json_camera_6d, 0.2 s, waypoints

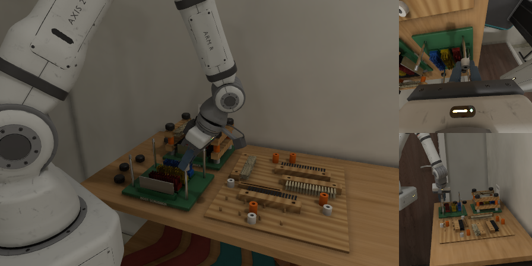R -35 78 769, -44 75 50, -42 31 -85, 19. Camera 491, -2 -93 -38
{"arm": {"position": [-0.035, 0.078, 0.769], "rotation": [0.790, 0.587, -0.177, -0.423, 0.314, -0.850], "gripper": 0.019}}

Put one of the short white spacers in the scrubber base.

{"arm": {"position": [-0.035, 0.087, 0.772], "rotation": [0.798, 0.579, -0.169, -0.423, 0.338, -0.841], "gripper": 0.000}}
